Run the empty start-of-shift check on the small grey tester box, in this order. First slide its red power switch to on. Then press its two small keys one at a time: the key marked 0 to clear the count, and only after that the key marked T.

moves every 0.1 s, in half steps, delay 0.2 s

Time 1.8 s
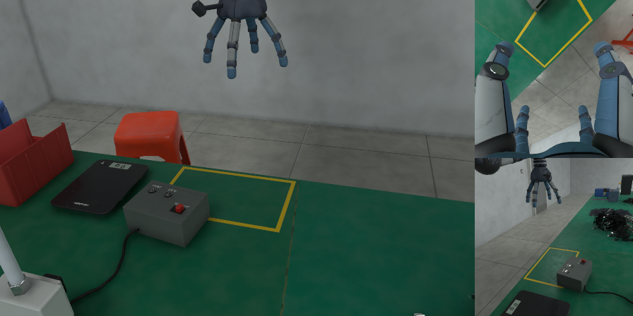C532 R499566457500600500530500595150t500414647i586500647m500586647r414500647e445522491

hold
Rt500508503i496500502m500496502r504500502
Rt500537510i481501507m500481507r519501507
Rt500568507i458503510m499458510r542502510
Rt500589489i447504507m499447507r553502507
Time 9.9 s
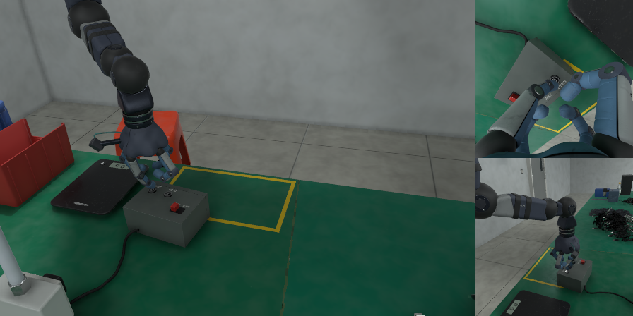C532 R445624428500600500550500587007t500500647i523500609m500523608r477500608e412547482

R525514488
R510522497
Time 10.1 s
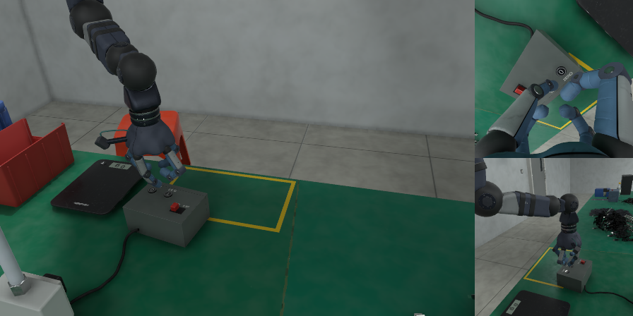C532 R452623425500600500550500587007t500500647i523500609m500523608r477500608e415546478

R504520498
R498514500
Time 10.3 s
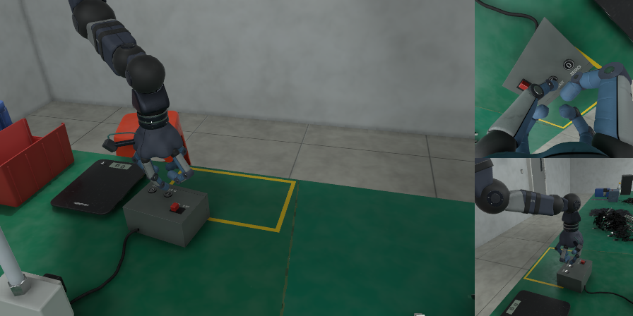C532 R453624424500600500550500587007t500500647i523500609m500523608r477500608e416546477

hold
hold
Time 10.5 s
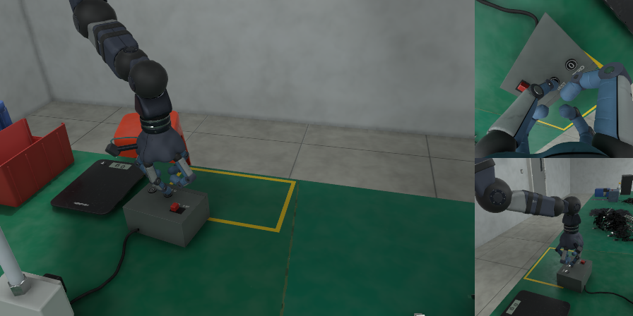C532 R454627424500600500550500587007t500500646i523500609m500523608r477500608e417546476

R498482500
R498458500
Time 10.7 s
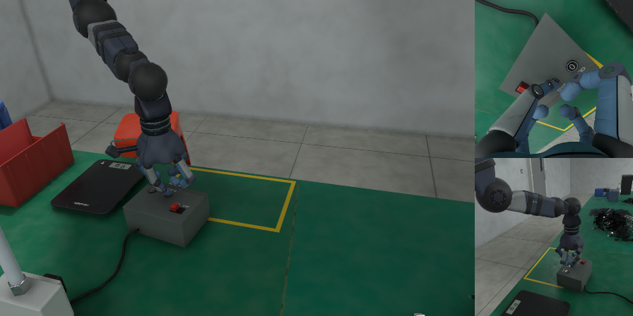C532 R454627424500600500550500587006t500500646i523500609m500523608r477500608e417546476

R496434494
R493416491
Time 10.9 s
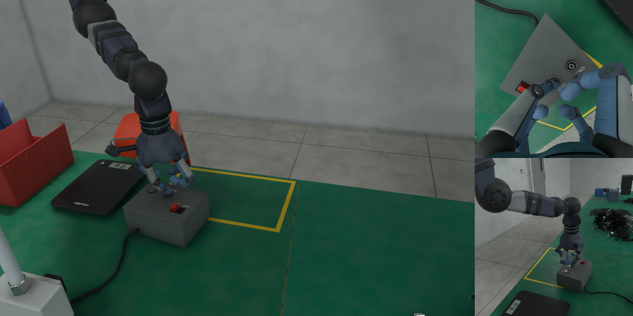C532 R453624424500600500550500587007t500500646i523500609m500523608r477500608e416546477

R491412485
R489420483
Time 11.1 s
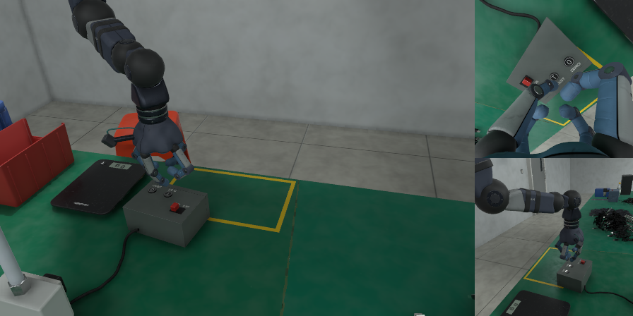C532 R453616423500600500550500587007t500500646i523500609m500523608r477500608e415546478

R491442485
R493464491
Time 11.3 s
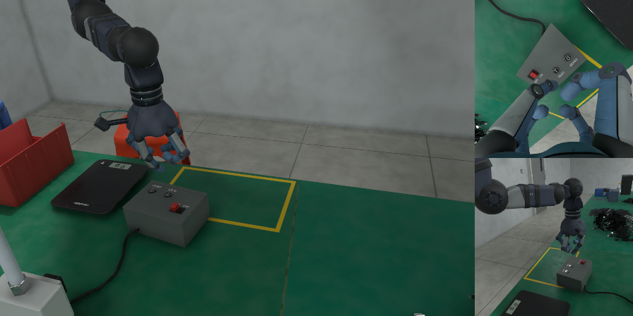C532 R452606421500600500550500587007t500500646i523500609m500523608r477500608e415546477

R496484496
hold
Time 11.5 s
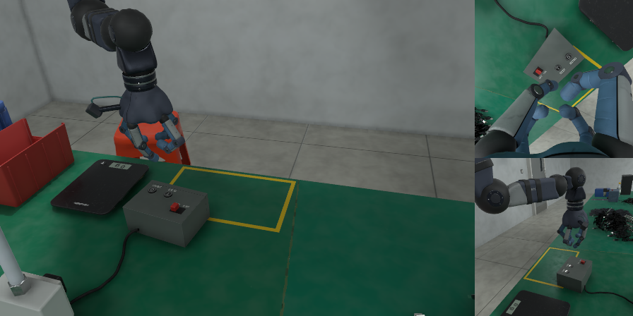C532 R451601420500600500550500587007t500500646i523500609m500523608r477500608e415546476

R500500500
hold
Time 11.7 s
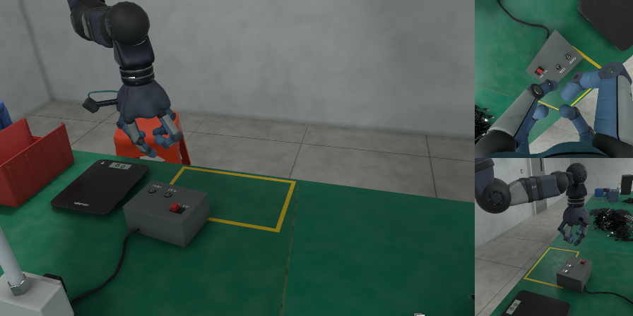C532 R450600420500600500550500587007t500500646i523500609m500523608r477500608e415546476

Rr500500501
Rt500488505i504500511m500504511r497500511
Rt500461510i520500531m500520531r480500531
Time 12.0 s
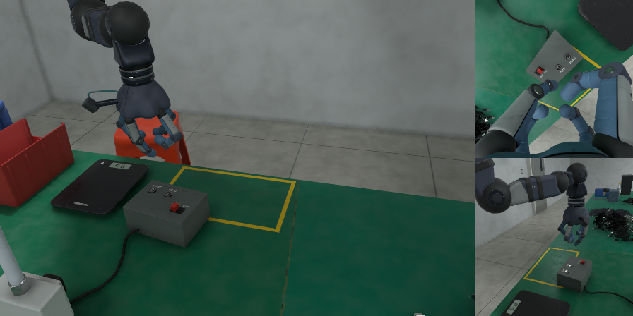C532 R450600420500600500550500587007t500500646i523500609m500523608r477500608e415546476

Rt500434505i546500537m500546537r454500537
Rt500432495i555500524m500555524r445500524
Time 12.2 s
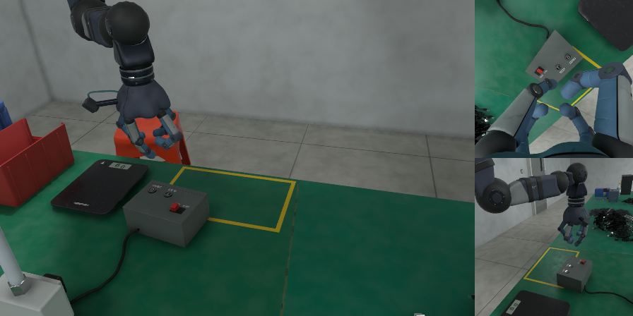C532 R450600420500600500550500587028t500484652i528500623m500528623r472500623e415546476

Ri538500508m500539508r461500508
Rt500478493i521500499m500522499r479500499
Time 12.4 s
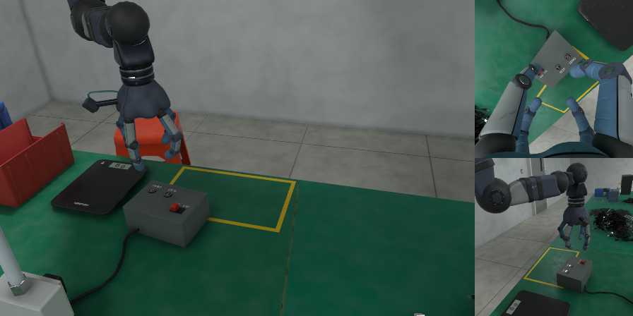C532 R450600420500600500550500587112t500436654i565500648m500564648r435500648e415546476

hold
hold
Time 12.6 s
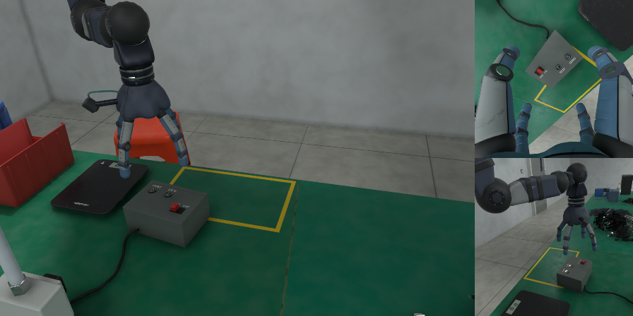C532 R450600420500600500550500587149t500417648i582500648m500582647r418500647e415546476

hold
hold
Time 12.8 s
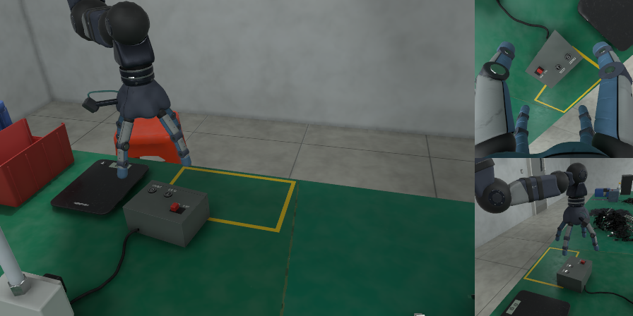C532 R450600420500600500550500587150t500414647i586500647m500586647r414500647e415546476

hold
hold
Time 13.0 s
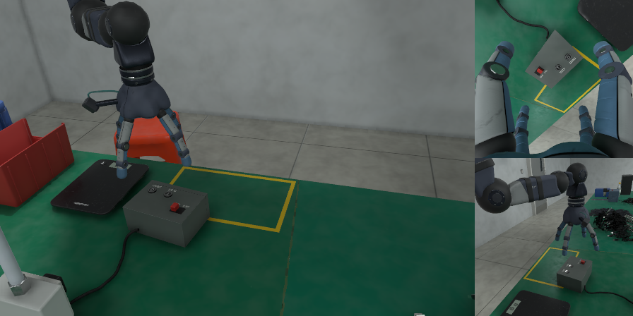C532 R450600420500600500550500587150t500414647i586500647m500586647r414500647e415546476

hold
hold
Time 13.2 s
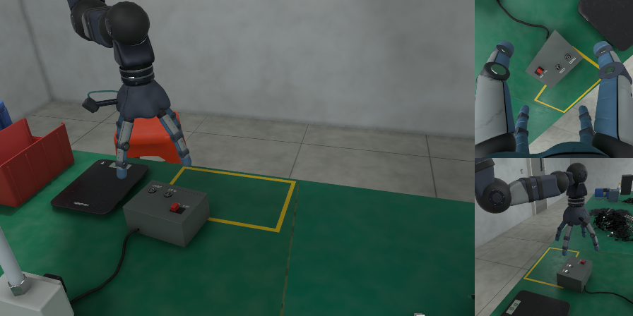C532 R450600420500600500550500587150t500414647i586500647m500587647r414500647e415546476

hold
hold
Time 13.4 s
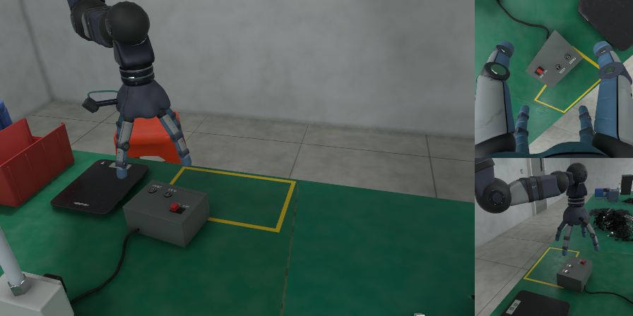C532 R450600420500600500550500587150t500414647i586500647m500587647r414500647e415546476

hold
hold
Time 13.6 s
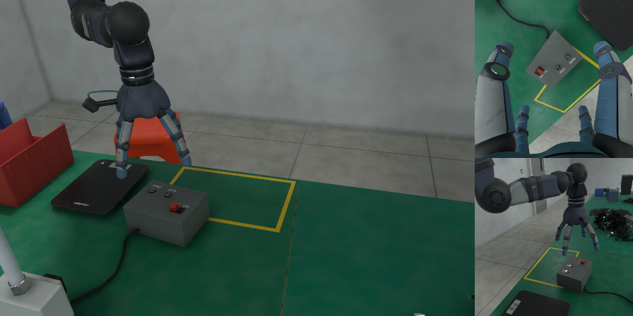C532 R450600420500600500550500587150t500414647i586500647m500587647r414500647e415546476

done
